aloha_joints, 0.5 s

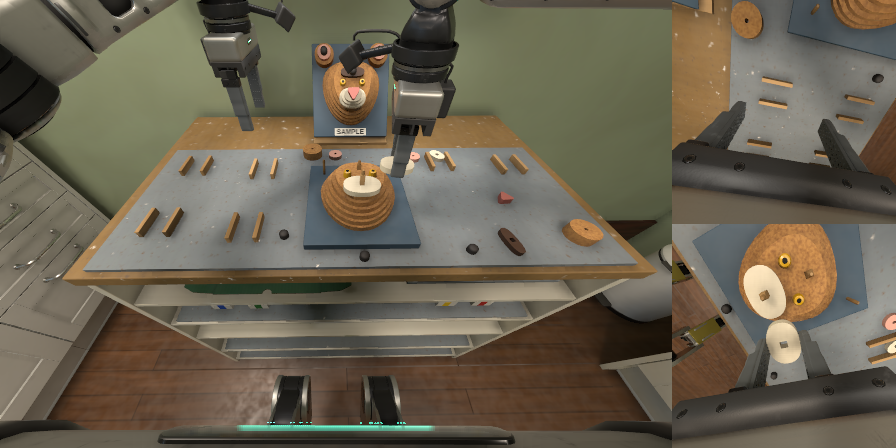R joints 116 30 -103 99 112 -88 -15, 427 -99 140, 0 -1 -100, 99 -15 0, 37. L joints 99 21 -79 58 90 -107 -52, 560 160 160, 0 0 -100, -100 0 0, 90. Torso joints 343. Base. Head 0 50. Camera 117 0 351, 64 0 -77, 0 -100 0
[1.731, 0.375, -1.375, 1.017, 1.567, -1.866, -0.914, 0.81, 2.033, 0.517, -1.791, 1.719, 1.960, -1.544, -0.266, 0.33, 0.343, 0.000, 0.000, 0.000, 0.001, 0.872]

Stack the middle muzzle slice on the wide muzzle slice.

[1.730, 0.375, -1.374, 1.018, 1.568, -1.865, -0.914, 0.81, 2.002, 0.360, -1.741, 1.637, 1.967, -1.544, -0.352, 0.24, 0.343, 0.000, 0.000, 0.000, 0.001, 0.872]
